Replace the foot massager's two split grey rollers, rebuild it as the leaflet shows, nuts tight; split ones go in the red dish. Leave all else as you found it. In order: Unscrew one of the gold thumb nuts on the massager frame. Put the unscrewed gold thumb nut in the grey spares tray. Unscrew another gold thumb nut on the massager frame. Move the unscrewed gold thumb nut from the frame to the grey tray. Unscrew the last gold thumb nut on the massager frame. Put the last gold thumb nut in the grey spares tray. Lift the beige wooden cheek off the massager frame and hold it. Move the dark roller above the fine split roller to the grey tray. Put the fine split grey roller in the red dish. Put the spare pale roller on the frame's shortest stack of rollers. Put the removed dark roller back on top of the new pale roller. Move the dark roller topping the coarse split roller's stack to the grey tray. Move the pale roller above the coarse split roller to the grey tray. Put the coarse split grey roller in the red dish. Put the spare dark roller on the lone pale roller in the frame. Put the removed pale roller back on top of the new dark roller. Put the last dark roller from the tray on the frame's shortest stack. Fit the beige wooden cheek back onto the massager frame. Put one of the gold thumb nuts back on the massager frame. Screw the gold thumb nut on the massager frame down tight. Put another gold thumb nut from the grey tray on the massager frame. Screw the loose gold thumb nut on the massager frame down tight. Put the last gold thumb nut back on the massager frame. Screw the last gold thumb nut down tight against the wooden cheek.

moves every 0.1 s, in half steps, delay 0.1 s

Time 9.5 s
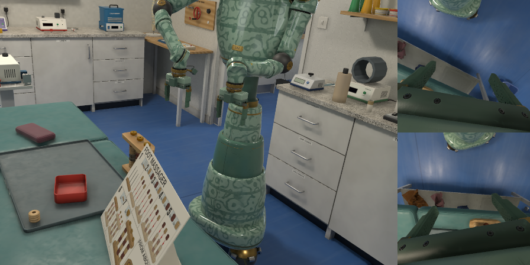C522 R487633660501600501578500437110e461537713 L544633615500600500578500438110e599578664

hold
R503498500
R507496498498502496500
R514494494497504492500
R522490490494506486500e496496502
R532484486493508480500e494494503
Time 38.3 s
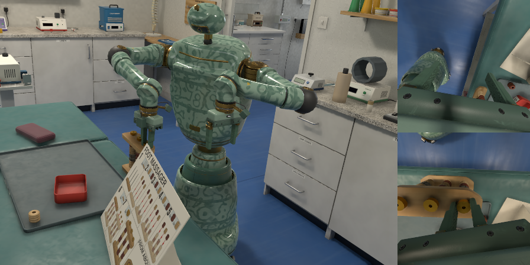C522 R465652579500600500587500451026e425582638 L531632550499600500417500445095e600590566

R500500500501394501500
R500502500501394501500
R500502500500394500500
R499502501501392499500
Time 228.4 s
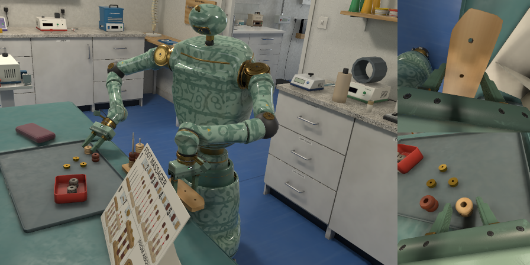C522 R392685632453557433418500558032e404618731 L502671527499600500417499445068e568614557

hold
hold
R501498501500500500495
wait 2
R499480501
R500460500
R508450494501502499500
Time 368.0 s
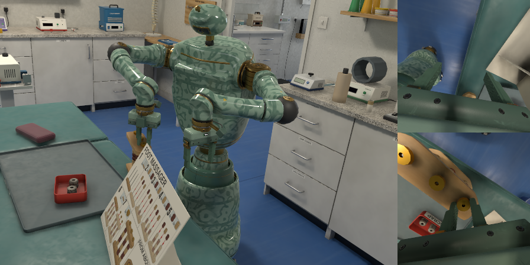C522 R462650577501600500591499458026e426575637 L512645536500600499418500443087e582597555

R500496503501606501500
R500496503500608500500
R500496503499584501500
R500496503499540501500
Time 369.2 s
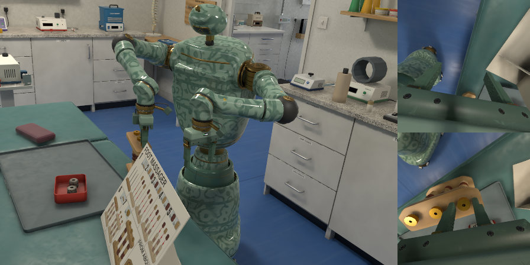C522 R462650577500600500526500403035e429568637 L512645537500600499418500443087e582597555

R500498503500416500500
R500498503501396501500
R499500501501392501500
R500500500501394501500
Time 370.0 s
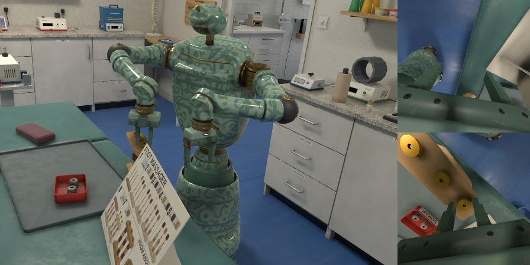C522 R462650577501600500599499512035e424582638 L512645537500600499418500443087e582597555

R501500501501394501500
R501500501500394500500
R499500501500394500500
R500500503500392500500
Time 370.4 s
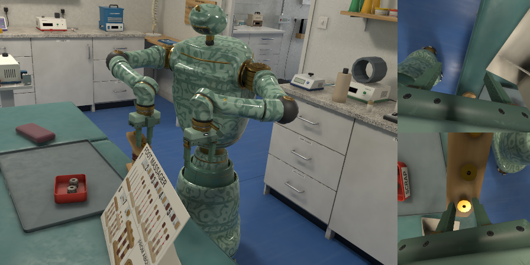C522 R462650577500600500560500580035e423589638 L512645537500600499418500443087e582597555

R501500501500394500500
R501500501501394501500
R500500500501394501500
R500500500500394500500
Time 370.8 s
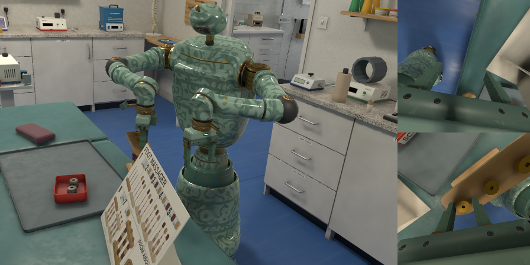C522 R462650577500600500484500599035e423595638 L512645537500600499418500443087e582597555

R501500501500392500500
R500500503500392500500
R501500501501392501500
R501500501501394501500
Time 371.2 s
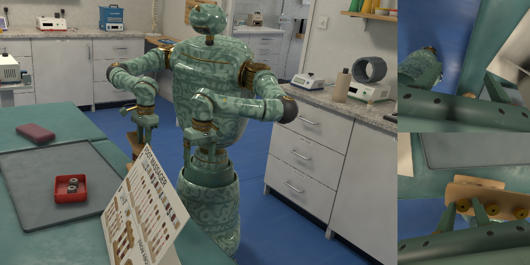C522 R462650577500600500418500557035e424601639 L512645537500600499418500443087e582597555

R501498501501394499500
R500498500501394499500
R499500501500392500500
R501500501500394500500
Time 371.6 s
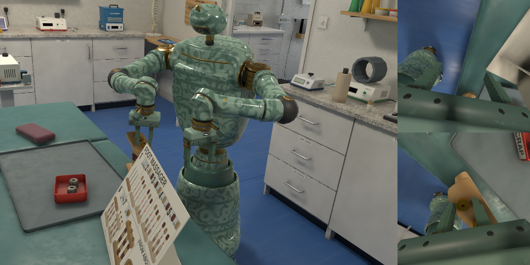C522 R462650577500600500402500479035e425607639 L512645537500600499418500443087e582597555

R501500501500402500500
R501500501500438500500
hold
hold
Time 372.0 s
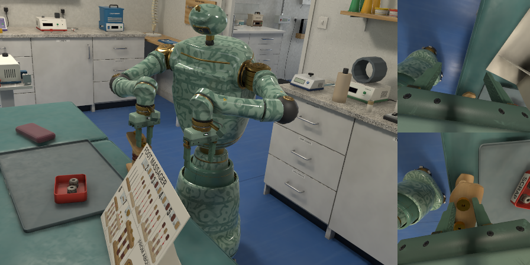C522 R462650577500600499429500429035e426610639 L512645537500600499418500443087e582597555

R500498500500500500486
hold
hold
hold
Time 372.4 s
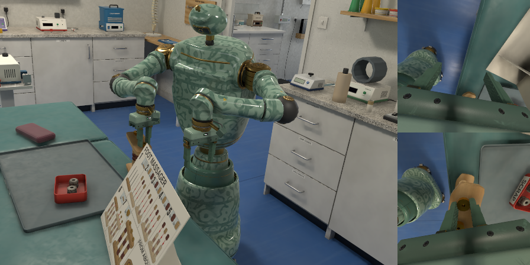C522 R462650577500600500429500429024e426610639 L512645537500600499418500443087e582597555

R500498500500508500500
R500498500500546500500
R500498500500586500500
R500498500499604501500
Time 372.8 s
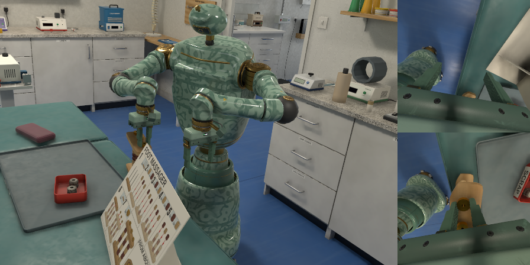C522 R462650577500600500410500456024e425608639 L512645537500600499418500443087e582597555

R499498501499608501500
R497498500499608501500
R497498500499608501500
R497498500499608501500
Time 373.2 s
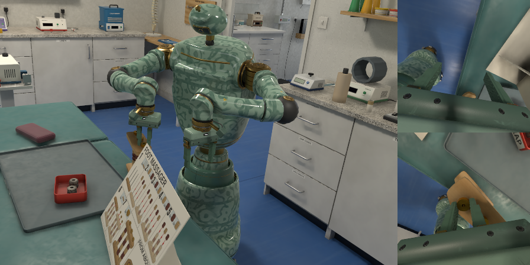C522 R462650577500600500406500534024e424601639 L512645537500600499418500443087e582597555

R499498501499608501500
R499498501499608501500
R500498503500606500500
R500498503500606500500
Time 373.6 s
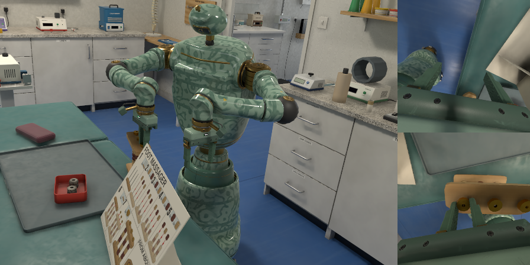C522 R462650577500600500460500591024e423595638 L512645536500600499418500443087e582597555

R500498503500608500500
R499498504500608500500
R499498504500608500500
R499498504500608500500
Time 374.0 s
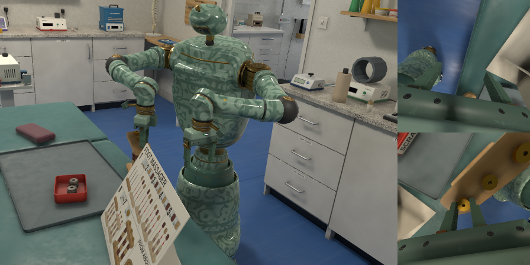C522 R462650577500600500538500592024e423589638 L512645536500600499418500443087e582597555

R500498503501606501500
R502498504501606501500
R500498506500606500500
R500498506500608500500
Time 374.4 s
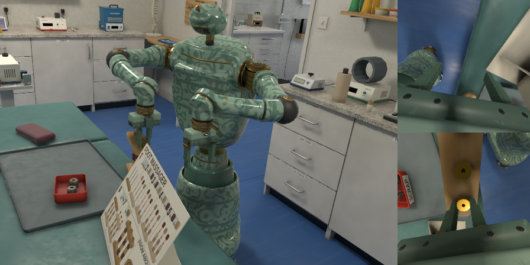C522 R462650577500600500593500537024e424582638 L512645536500600499418500443087e582597555

R499498504500608500500
R499498504500608500500
R500498503500608500500
R502498504500606500500
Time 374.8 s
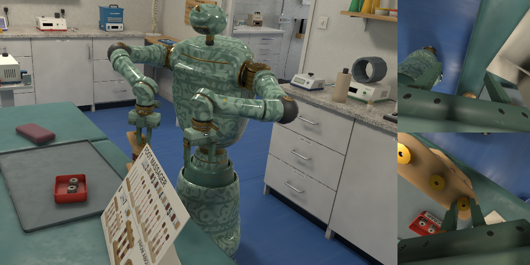C522 R462651577501600500591499458024e425576637 L512645537501600499418500443087e582597555

R502498504500608500500
R500496503499608501500
R500496503499600501500
R500496503500562500500
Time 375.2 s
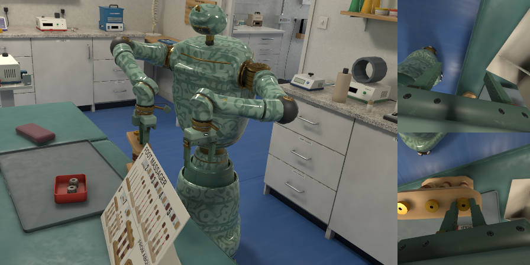C522 R462651577500600500535499406024e429569637 L512645537501600499418500443087e582597555

hold
hold
hold
R501496501500500500511
hold
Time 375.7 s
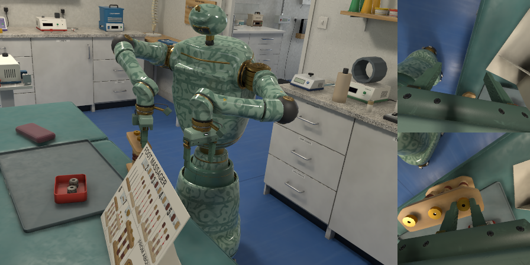C522 R462651577501600500526500403024e429569637 L512645537500600499418500443087e582597555

hold
hold
R499500501501476501500
R500500503501434501500e493512502
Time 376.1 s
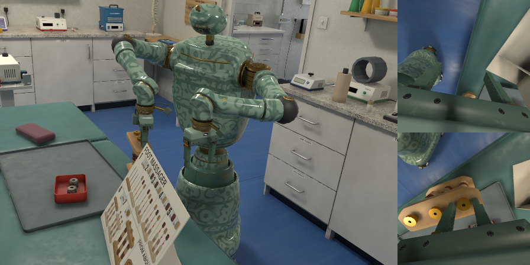C522 R462650577500600500528500404035e429569637 L512645537500600499418500443087e582597555

R500500503500404500500
R501500501500394500500
R500500500500394500500
R500498500501394501500
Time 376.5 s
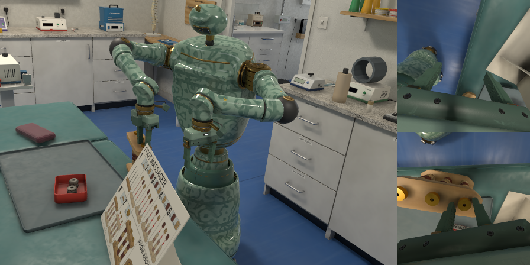C522 R462650577500600500583500445035e426575637 L512645537500600499418500443087e582597555

R499498501501392501500
R500500503500392500500
R501502501501394499500
R500500500501394501500
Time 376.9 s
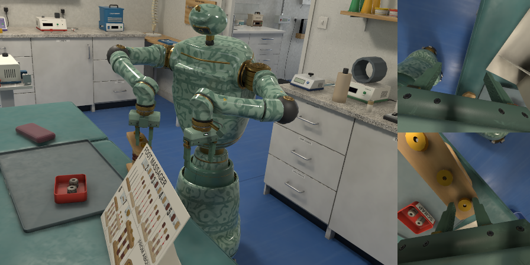C522 R462650577500600500597500522035e423583638 L512645537500600499418500443087e582597555

R501500501501394501500
R500500503500394500500
R499500501500394500500
R500500500501394501500
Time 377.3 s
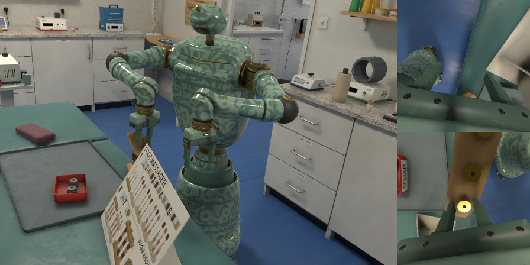C522 R462650577500600500552500585035e422590638 L512645537500600499418500443087e582597555

R501500501501392501500
R501500501500392500500
R501498501500394500500
R501498501500394500500
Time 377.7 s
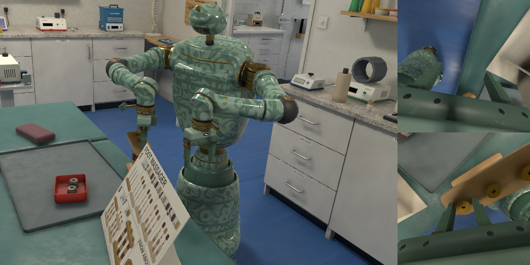C522 R462650577500600500474500597035e423596639 L512645537500600499418500443087e582597555

R501500501500394500500
R500500500501394501500
R500500500503394500500
R501500501501394499500
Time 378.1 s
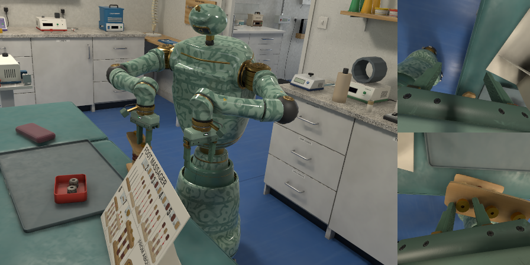C522 R462650577500600500412500548035e424602639 L512645537500600499418500443087e582597555

R500500503500394500500
R500498503500392500500
R501498501500392500500
R500500500500394500500
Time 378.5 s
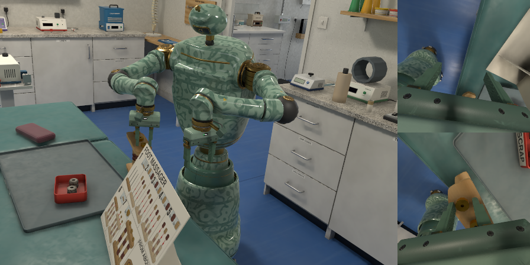C522 R462650577500600500405500470035e425608639 L512645537500600499418500443087e582597555

R500500500500418500500
R501500501500462500500
R501500501
R501498501500500500500
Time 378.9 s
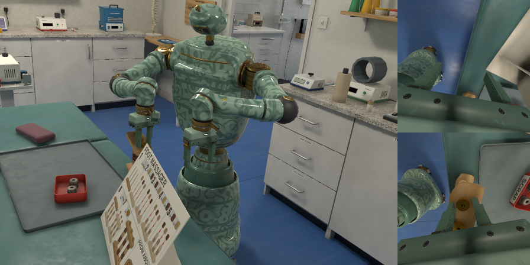C522 R462650577500600499429500430035e426611639 L512645537500600499418500443087e582597555

R500498500500500500481
hold
hold
hold
